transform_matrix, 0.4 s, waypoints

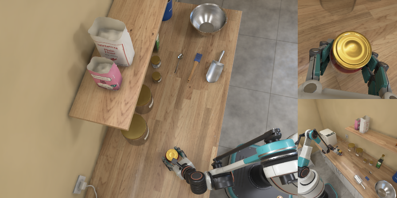R 652 137 54, 56 -43 -71, -60 -80 0, 70. Camera 582 338 1398, 19 -33 -92, -96 -26 -10
matrix: 0.566 -0.602 0.564 0.652 -0.422 -0.799 -0.429 0.137 0.709 0.005 -0.705 0.054; gripper: 0.070

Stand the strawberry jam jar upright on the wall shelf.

matrix: 0.564 -0.602 0.565 0.652 -0.423 -0.799 -0.428 0.137 0.709 0.002 -0.705 0.089; gripper: 0.059
